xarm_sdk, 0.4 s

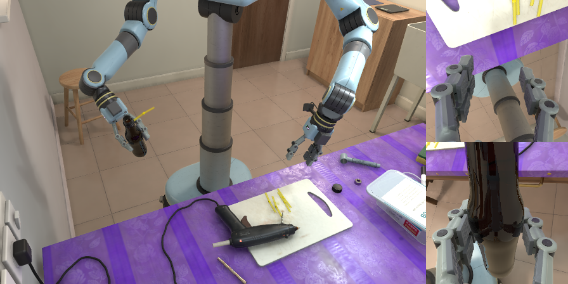R 537 20 908, 7 75 -66, 89 -35 -30, 48. L 304 457 872, 9 -27 -96, 59 -76 27, 54. Camera 1115 600 1527, -69 -38 -61, -50 87 2
right.set_servo_cartesian([537.1, 19.8, 907.9, -155.5, -43.7, 51.1])
right.set_gripper_position(391)
left.set_servo_cartesian([304.2, 457.1, 871.7, 164.1, 5.3, 36.6])
left.set_gripper_position(442)

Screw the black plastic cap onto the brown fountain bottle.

right.set_servo_cartesian([557.5, -10.4, 900.0, -182.4, -36.8, 84.4])
right.set_gripper_position(354)
left.set_servo_cartesian([268.6, 567.8, 858.4, 176.9, 1.9, 53.7])
left.set_gripper_position(409)
